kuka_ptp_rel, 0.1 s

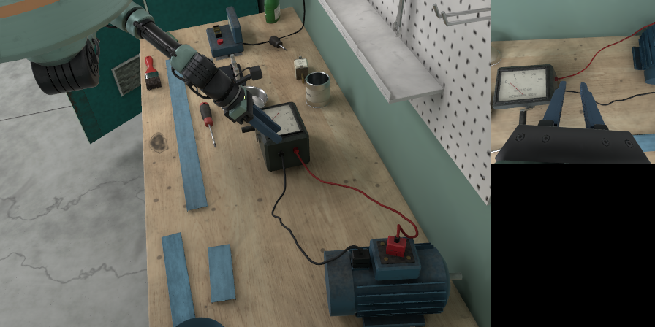R joints -88 90 119 136 -33 -46 119, 435 70 183, 60 -11 -79, -17 -98 0, 28. Torso joints 782. Camera 298 -790 924, 4 72 -69, 98 -18 -12

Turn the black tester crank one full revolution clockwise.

PTP_REL {A1 -5.46, A2 -0.37, A3 2.45, A4 0.17, A5 3.70, A6 3.32, A7 0.40}
